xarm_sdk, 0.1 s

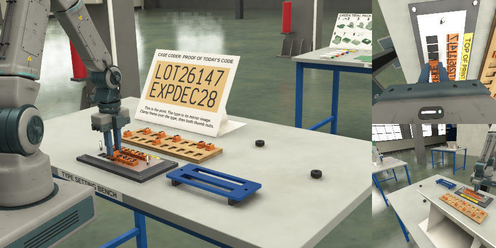R 424 18 53, 0 -1 -100, 98 -20 0, 21. Base. Camera -609 -857 535, 82 49 -29, 50 -86 -5
arm.set_servo_cartesian([423.7, 18.0, 53.0, 179.8, 0.4, 78.6])
arm.set_gripper_position(160)
base.move(0.0, 0.0, 0.0)

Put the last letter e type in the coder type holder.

arm.set_servo_cartesian([424.2, 17.2, 45.9, 179.7, 0.3, 78.5])
arm.set_gripper_position(0)
